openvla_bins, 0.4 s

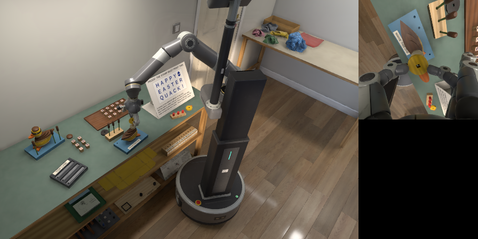R -295 3 1756, -11 70 70, -43 -67 60, 38, tips 0 -32 158, 30 105 172, 0 29 160, -30 95 177. Base. Camera 2202, 8 -74 -67

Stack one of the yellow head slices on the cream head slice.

128 133 133 128 128 128 39 128 128 128 128 128 128 128 128 128 128 128 128 128 128 128
